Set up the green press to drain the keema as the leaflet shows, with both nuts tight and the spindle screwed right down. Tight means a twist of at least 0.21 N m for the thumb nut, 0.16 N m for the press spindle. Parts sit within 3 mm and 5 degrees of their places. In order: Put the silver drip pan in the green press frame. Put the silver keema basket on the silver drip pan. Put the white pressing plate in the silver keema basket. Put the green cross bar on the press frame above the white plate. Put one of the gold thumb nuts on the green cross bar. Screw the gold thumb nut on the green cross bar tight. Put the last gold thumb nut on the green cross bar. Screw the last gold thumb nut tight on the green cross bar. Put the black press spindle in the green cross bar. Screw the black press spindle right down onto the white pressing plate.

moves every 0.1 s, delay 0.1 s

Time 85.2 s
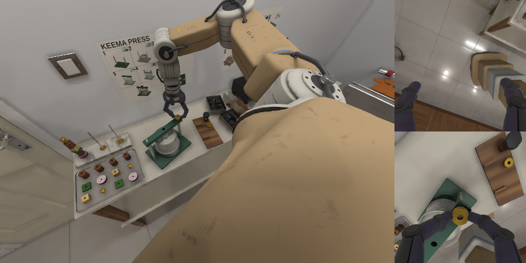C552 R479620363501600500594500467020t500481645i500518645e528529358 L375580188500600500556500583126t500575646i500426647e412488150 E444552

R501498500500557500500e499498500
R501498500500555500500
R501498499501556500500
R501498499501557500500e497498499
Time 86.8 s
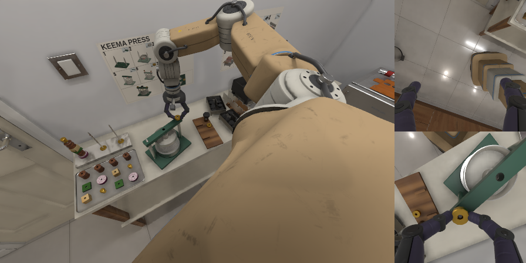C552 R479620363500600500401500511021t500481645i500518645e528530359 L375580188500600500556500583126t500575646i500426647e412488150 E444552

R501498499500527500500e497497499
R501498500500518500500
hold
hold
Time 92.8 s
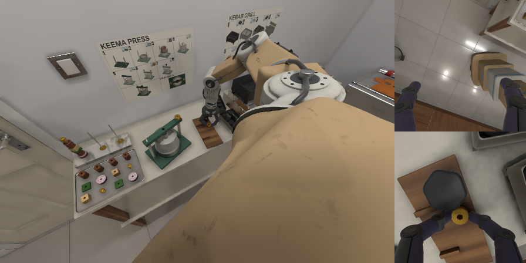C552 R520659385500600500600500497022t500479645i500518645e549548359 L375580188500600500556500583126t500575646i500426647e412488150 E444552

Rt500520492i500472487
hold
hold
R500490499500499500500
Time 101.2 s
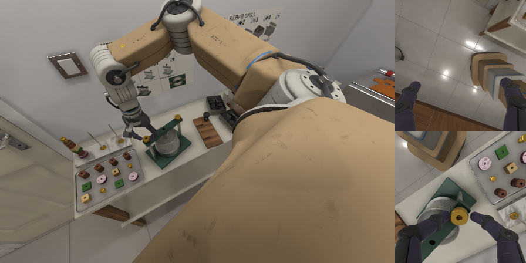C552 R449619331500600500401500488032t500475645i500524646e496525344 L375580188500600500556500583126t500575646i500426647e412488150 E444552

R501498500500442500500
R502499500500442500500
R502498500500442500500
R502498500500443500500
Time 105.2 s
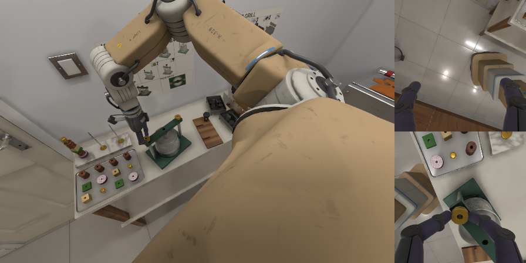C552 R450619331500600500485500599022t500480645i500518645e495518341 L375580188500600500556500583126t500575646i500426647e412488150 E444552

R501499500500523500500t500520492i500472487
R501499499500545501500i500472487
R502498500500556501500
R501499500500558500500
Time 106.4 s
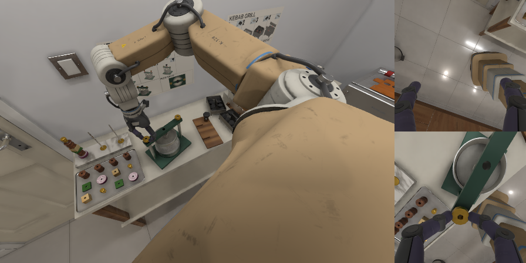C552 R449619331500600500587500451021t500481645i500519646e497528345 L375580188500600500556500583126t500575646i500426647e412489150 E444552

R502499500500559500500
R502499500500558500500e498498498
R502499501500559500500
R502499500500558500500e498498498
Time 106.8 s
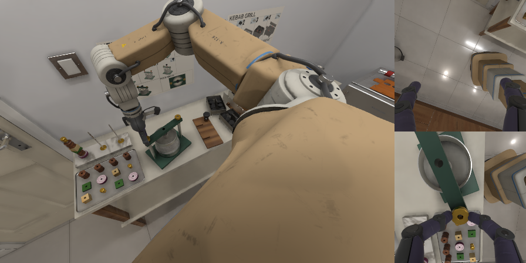C552 R449619331500600500520500402021t500481645i500519645e497527345 L375580188500600500556500583126t500575646i500426647e412488150 E444552

R502499500500560500500
R502499500500558500500e497501498
R502499500500558500500
R502499500500558500500e497501498
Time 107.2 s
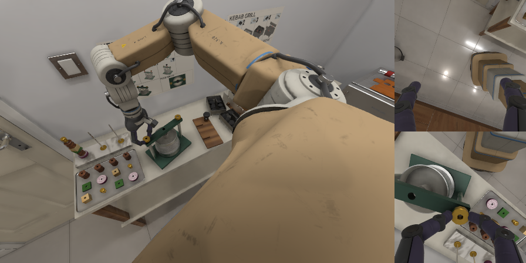C552 R449619331500600500440500420021t500480645i500519645e497528345 L375580188500600500556500583126t500575646i500426647e412489150 E444552

R502499500500559500500e498499498
R502499500500559500500e498498498
R502499500500560500500e499500499
R502499500500559500500
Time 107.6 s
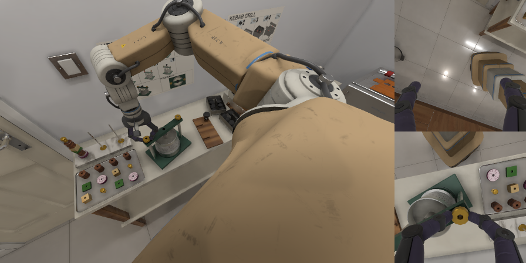C552 R450619331500600500400500495021t500480645i500519645e497527345 L375580188500600500556500583126t500575646i500426647e412488150 E444552

R502499500500557500500e499503500
R502499500500554500500t500515495i500477491
R501499500500534500500t500505499i500492498
R501499500500514501500t500499500i500501500
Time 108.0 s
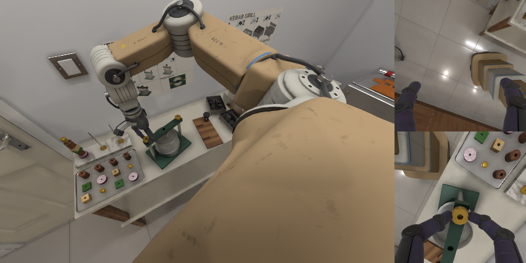C552 R449619331500600500421500561022t500480646i500519646e497529345 L375580188500600500556500583126t500575646i500426647e412488150 E444552

Rt500497500i500503500
R502499500500500500500i500503500
Ri500502500e497496497
Ri500502500
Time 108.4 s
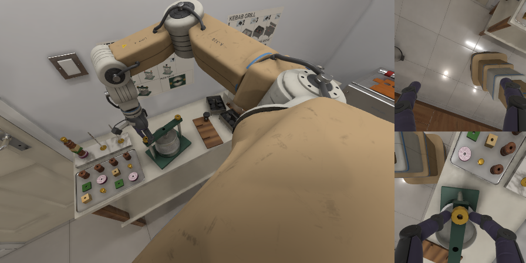C552 R450619331500600500422500562028t500477646i500522646e497528345 L375580188500600500556500583126t500575646i500426647e412488150 E444552

Rt500498500i500503500
R502499499500496500500
R502499500500477500500
R501499500500456500500i500501501
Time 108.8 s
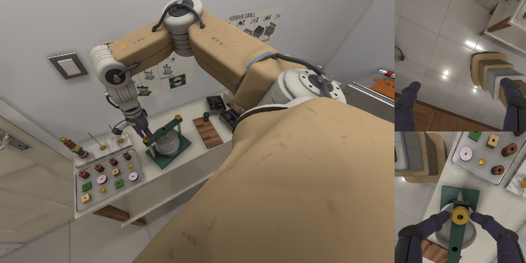C552 R450619331500600500414500551033t500475646i500524646e497527345 L375580188500600500556500583126t500575646i500426647e412488150 E444552

R501499500500445500500t500499501
R501498499499443501500e498489496
R502499500499442500500t500499500
R502499500500441500500
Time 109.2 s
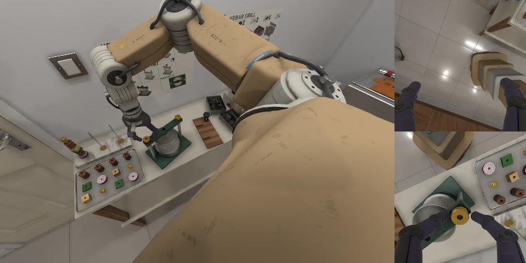C552 R449619331500600500404500472034t500474646i500525647e496523344 L375580188500600500556500583126t500575646i500426647e412488150 E444552

R502499500500442500500
R502498500500442500500
R502498500500442500500
R501499500500442501500e499500499
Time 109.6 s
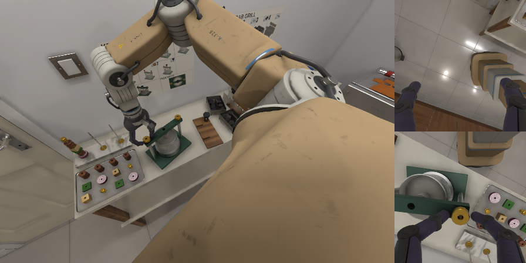C552 R450619331500600500458500409035t500474646i500525647e495520342 L375580188500600500556500583126t500575646i500426647e412488150 E444552

R501499500500443500500
R502499500500442500500e499503500
R502498500500441500500
R502499500500443500500e500503501
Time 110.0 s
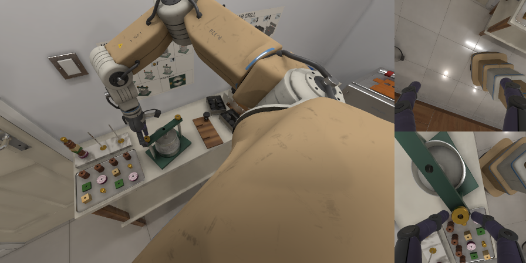C552 R450619331500600500540500408035t500474646i500525647e496520342 L375580188500600500556500583126t500575646i500426647e412488150 E444552

R501499500500442500500
R502499500500442500500e499502500
R502499500500441500500
R502499500500442500500e499502500
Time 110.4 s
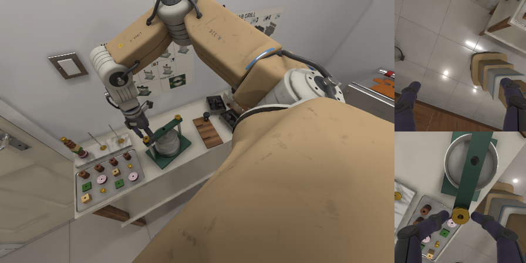C552 R450619331500600500595500468035t500474646i500525647e495520342 L375580188500600500556500583126t500575646i500426647e412488150 E444552

R501499500500442500500
R502499500499442500500e499503500
R502499500499443501500
R502499500500442501500e499500499
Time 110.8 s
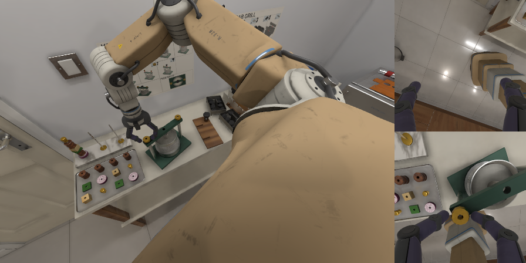C552 R450619331500600499587500550035t500474646i500525647e496520342 L375580188500600500556500583126t500575646i500426647e412488150 E444552

R501498500500441501500e498502499
R501498500500443500500
R502499500500443500500e497498497
R502499500500445500500
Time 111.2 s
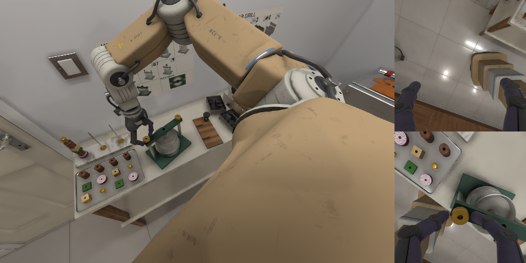C552 R449619331500600500521500598035t500474646i500525647e495519342 L375580188500600500556500583126t500575646i500426647e412488150 E444552

R502499500500465500500
R501499500500487500500
hold
hold
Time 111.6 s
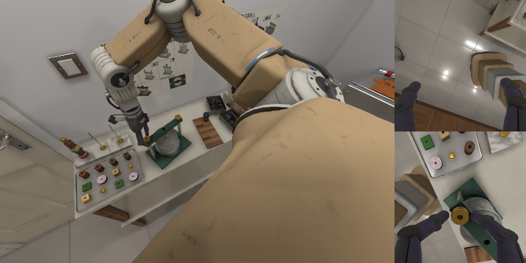C552 R449619331500600500489500599035t500474646i500525647e495519341 L375580188500600500556500583126t500575646i500426647e412489150 E444552

Rt500505500i500494500
hold
Ri500494500
Rt500505500i500496500
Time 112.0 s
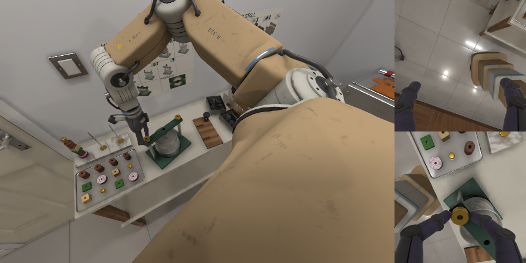C552 R449619331500600500489500599026t500478646i500521647e495519341 L375580188500600500556500583126t500575646i500426647e412488150 E444552

R502499500500504500500t500503499i500494498
R502499500500523500500t500511496i500482493
R502499500500545500500t500518492i500471486
R502498500500556501500t500521491i500469484
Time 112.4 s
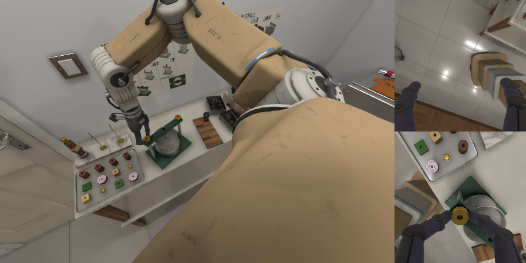C552 R450619331500600500522500597022t500480645i500519646e495520342 L375580188500600500556500583126t500575646i500426647e412488150 E444552

R502498500500557501500i500469484
R501498500500558500500i500469485
R501498500500559500500
R501498499500559500500
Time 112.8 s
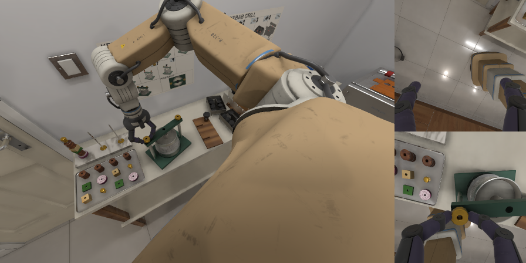C552 R450619331500600500587500548021t500480645i500518646e497525344 L375580188500600500556500583126t500575646i500426647e412488150 E444552

R501498499500558500500
R501498500500559500500e499505500
R501498500500558500500e498498498
R501498500500558500500
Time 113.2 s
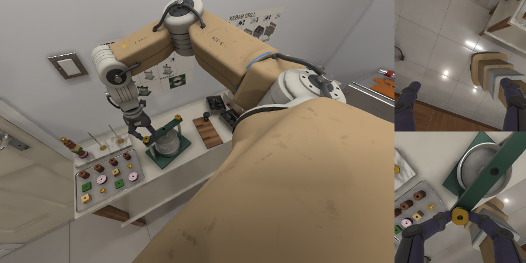C552 R450619331500600500594500466021t500480645i500518646e497527345 L375580188500600500556500583126t500575646i500426647e412488150 E444552

R501498500500557500500e497501498
R501498500500559500500
R501498500500558500500e497498497
R501498500500558500500
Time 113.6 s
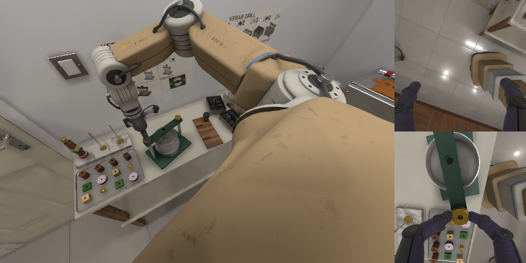C552 R449619331500600500537500407021t500480645i500518646e497528345 L375580188500600500556500583126t500575646i500426647e412489150 E444552

R501498500500557500500e498498498
R501498500500558500500
R501498500500558500500e497501498
R501499501500558500500e498499498
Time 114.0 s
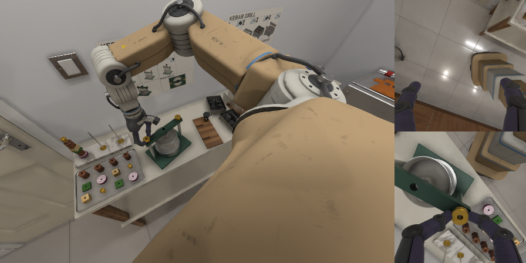C552 R449619331500600500456500410021t500480645i500518646e497528345 L375580188500600500556500583126t500575646i500426647e412488150 E444552

R502498500500558500500e498498498
R502498500500559500500e499499499
R502499501500558500500e498501499
R502498500500558500500e498502499
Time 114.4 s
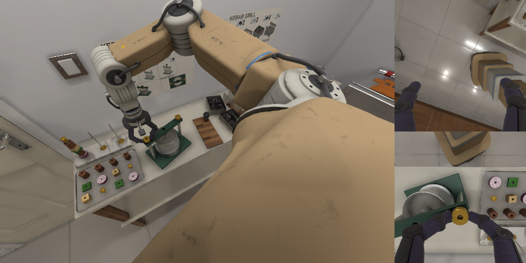C552 R450619331500600500404500473021t500480645i500518646e497528345 L375580188500600500556500583126t500575646i500426647e412488150 E444552

R502498500500558500500
R502498500500558500500e499500499
R502498500500555500500t500516494i500476490
R502498500500534500500t500505498i500491497
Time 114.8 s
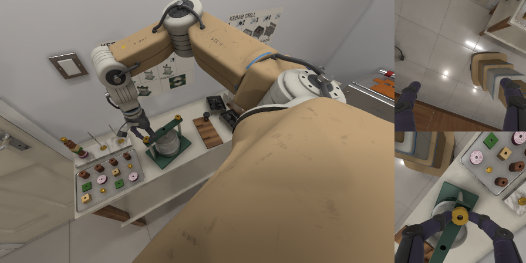C552 R450619331500600500415500553021t500480645i500518646e497528345 L375580188500600500556500583126t500575646i500426647e412488150 E444552

R502498500500514500500t500499500i500501500
Rt500497500i500503500
Rt500496500i500504500
hold
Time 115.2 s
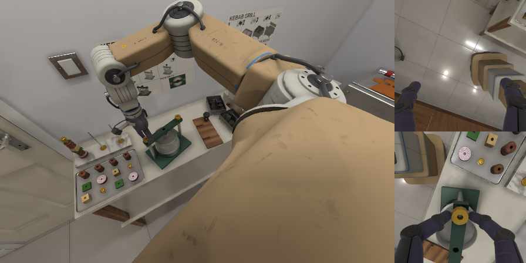C552 R450619331500600500422500563028t500477646i500522647e497529345 L375580188500600500556500583126t500575646i500426647e412488150 E444552

Rt500499500i500503500
Rt500499500i500503500
R501499500500496500500
R501499500500477500500e497495497
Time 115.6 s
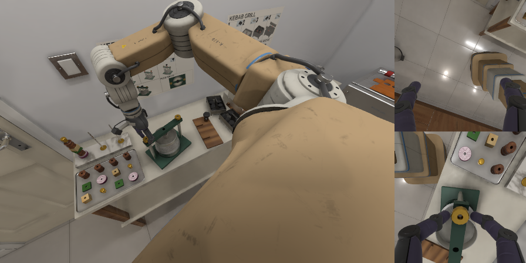C552 R449619331500600500421500561033t500475646i500525647e497529345 L375580188500600500556500583126t500575646i500426647e412488150 E444552

R502499500500455501500
R502499500500444501500
R502499500500443500500e496491495
R501499500500441500500
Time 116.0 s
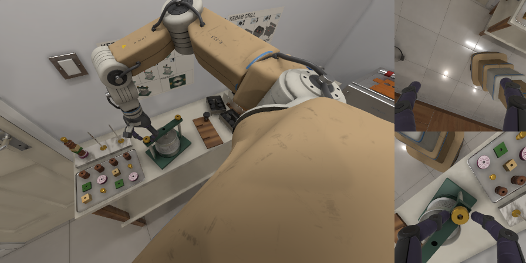C552 R449619331500600500400500494034t500475646i500525647e497525344 L375580188500600500556500583126t500575646i500426647e412489150 E444552

R501499499500441500500e495489493
R502499499500443500500
R502498500500443500500
R502498500500442500500e498498498
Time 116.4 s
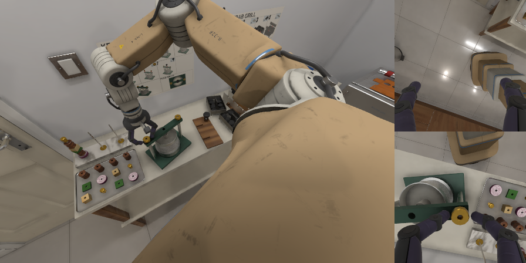C552 R449619331500600500438500421034t500475646i500525647e496521342 L375580188500600500556500583126t500575646i500426647e412488150 E444552

R502499500500441500500
R502499500500443500500e498502499
R501499500500442500500e499503500
R501499500500441500500
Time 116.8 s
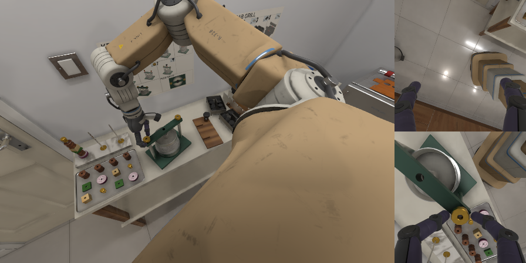C552 R449619331500600500519500402034t500475646i500525647e496521342 L375580188500600500556500583126t500575646i500426647e412488150 E444552

R502499500500442500500e498501499
R502498500500441500500
R502499501500443500500e499503500
R501499500500442500500
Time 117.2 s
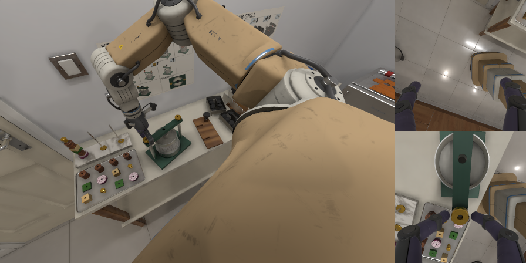C552 R450619331500600500586500449034t500475646i500525647e495521342 L375580188500600500556500583126t500575646i500426647e412489150 E444552

R502499500500442500500e499502500
R501498500500442501500e500502501
R502499500499441501500
R502499500500441500500e499500499
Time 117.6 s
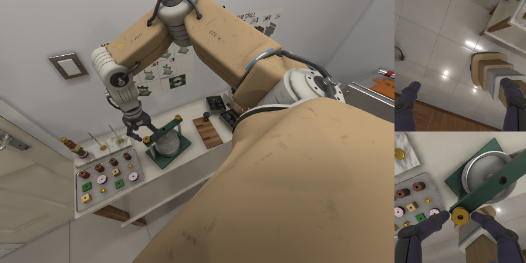C552 R450619331500600500595500530034t500475646i500525647e496520342 L375580188500600500556500583126t500575646i500426647e412488150 E444552

R501499500500441500500e498502499
R501499500500443500500e498502499
R502499500500443500500e498499498
R502499500500441500500
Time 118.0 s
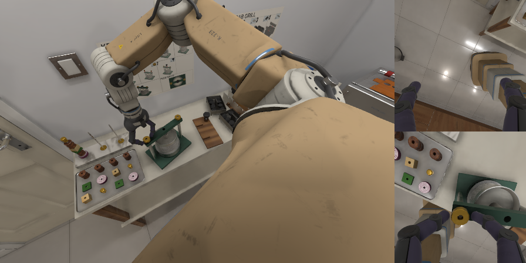C552 R450619331500600500541500591034t500475646i500525647e495520342 L375580188500600500556500583126t500575646i500426647e412488150 E444552

R502499500500445500500
R501498500500466500500
R501498500500487500500
hold
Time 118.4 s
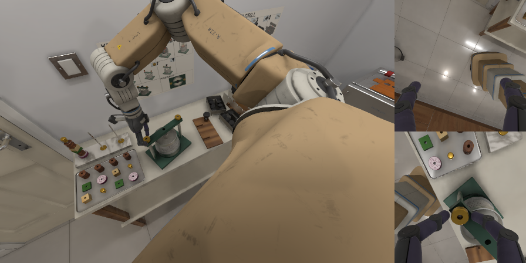C552 R449619331500600500489500599034t500475646i500525647e494518341 L375580188500600500556500583126t500575646i500426647e412488150 E444552

R502499500
Rt500504501i500495500
hold
Rt500505500i500495500
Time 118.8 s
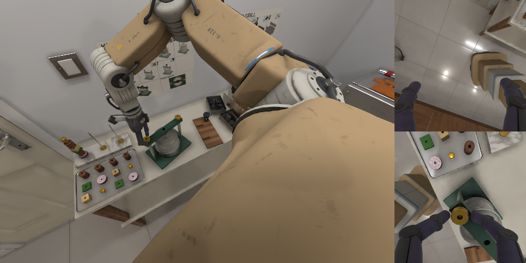C552 R449619331500600500489500599028t500477646i500522647e495518341 L375580188500600500556500583126t500575646i500426647e412488150 E444552

Rt500505500i500495500
Rt500507498i500491497
Rt500514494i500480491
R502499500500504501500t500521490i500470485
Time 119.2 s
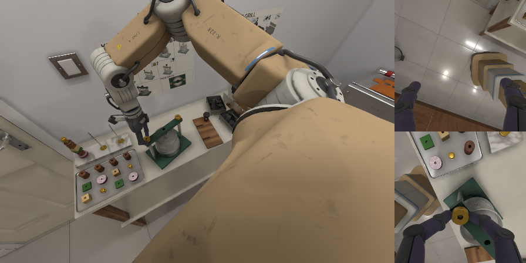C552 R450619331500600500489500599022t500480646i500519646e495518341 L375580188500600500556500583126t500575646i500426647e412488150 E444552

R502499500500523501500
R502498500500544500500t500522491i500470486
R501498500500555500500
R501498500500557500500t500521491
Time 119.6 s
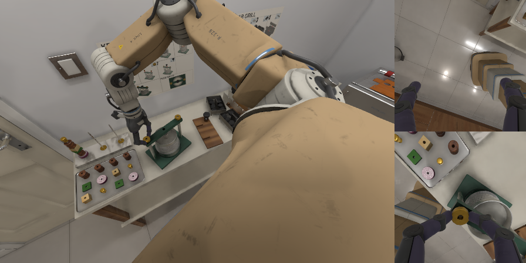C552 R450619331500600500542500591021t500481646i500519646e496521342 L375580188500600500556500583126t500575646i500426647e412488150 E444552

R502498500500558500500
R502498500500557500500
R502498500500557500500
R502498500500558500500
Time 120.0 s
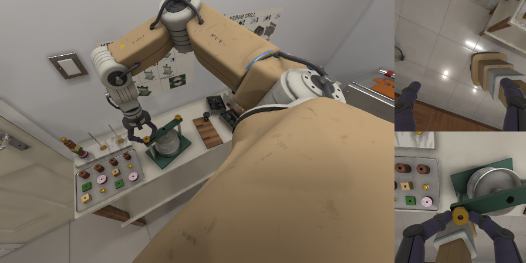C552 R450619331500600500595500530021t500481646i500519646e497526345 L375580188500600500556500583126t500575646i500426647e412488150 E444552

R502499500500559500500
R502498500500559500500e498503499
R502498500500558500500
R501498500500558500500e497497497
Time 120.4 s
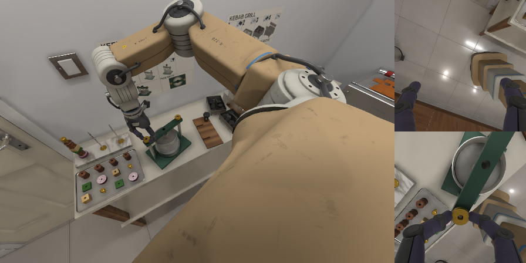C552 R450620331500600500586500448021t500481646i500519646e497529345 L375580188500600500556500583126t500575646i500426647e412488150 E444552

R502498500500558500500
R502498500500557500500e498498498
R501499500500559500500
R501498500500558500500e496500497
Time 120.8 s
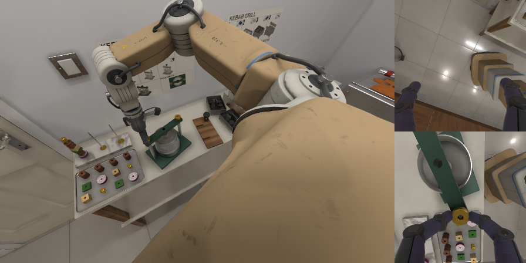C552 R450620331500600500518500402021t500481646i500519646e497528345 L375580188500600500556500583126t500575646i500426647e412488150 E444552

R502498500500558500500e498498498
R501499500500559500500e498497498
R501498500500558500500
R501498500500558500500e498503499
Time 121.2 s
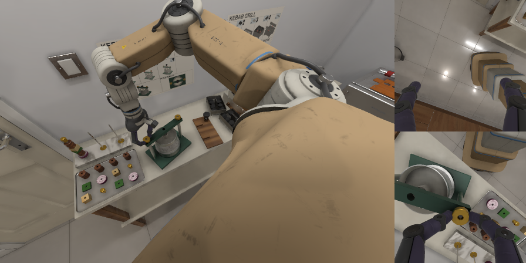C552 R450620331500600500439500421021t500481646i500519646e497528345 L375580188500600500556500583126t500575646i500426647e412488150 E444552

R501499500500559500500e498499498
R501498500500558500500
R501498500500557500500e498501499
R501499500500558500500
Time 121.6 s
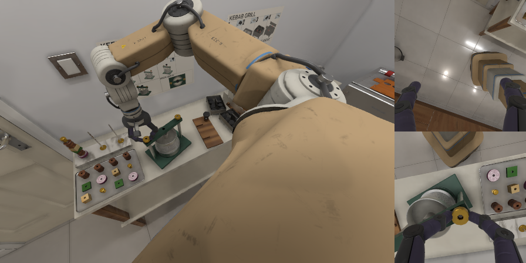C552 R449620331500600500400500493021t500481646i500519646e497528345 L375580188500600500556500583126t500575646i500426647e412488150 E444552

R501499500500559500500e499503500
R502498500500555500500t500516493i500477490e499500499
R502498500500534500500t500506498i500492497
R501498500500514500500t500499500i500501500
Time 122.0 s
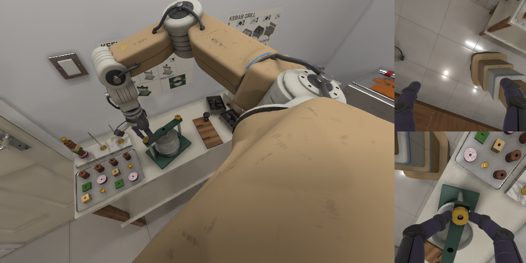C552 R449620331500600500420500560022t500480646i500519646e497529345 L375580188500600500556500583126t500575646i500426647e412489150 E444552

Rt500497500i500503500
R502499500t500496500i500505500
hold
Rt500498500
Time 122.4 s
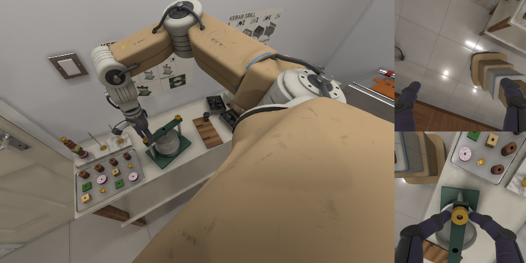C552 R449620331500600500422500562031t500476646i500523646e497529345 L375580188500600500556500583126t500575646i500426647e412488150 E444552

Rt500499500
R502499500500496500500t500499500i500501500
R502499500500476500500
R501498499500455501500e497491496
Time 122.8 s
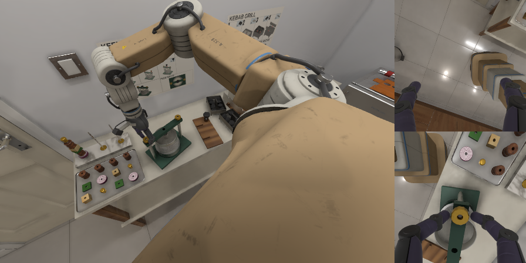C552 R450620331500600500414500551033t500475646i500525646e497528345 L375580188500600500556500583126t500575646i500426647e412488150 E444552

R501498499500444501500
R502499500500442500500
R502499500500442500500e496489494
R501499500500442500500
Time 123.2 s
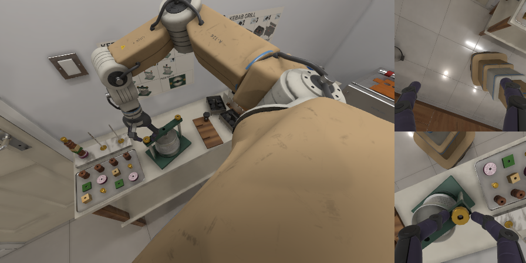C552 R449620331500600500404500471034t500474646i500525646e496524344 L375580188500600500556500583126t500575646i500426647e412488150 E444552

R502499500500442500500
R502499500500443500500e498498498
R502498500500442500500
R502498500500441500500e498499498
